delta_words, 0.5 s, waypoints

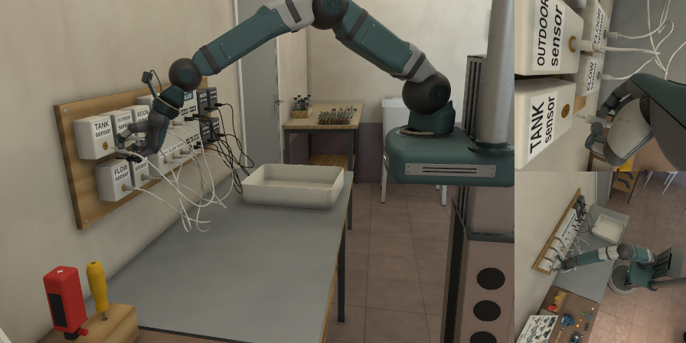R -330 211 917, -81 33 -47, 10 89 45, 1, tips 18 34 106, 19 56 108, 6 45 65. Base. Camera 566, -2 28 96, 100 5 0

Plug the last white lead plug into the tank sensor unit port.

R left 14 up 2 away 5 tipaway 2 tipright 7 close 1t500503498i501496498m500500500 B500500500
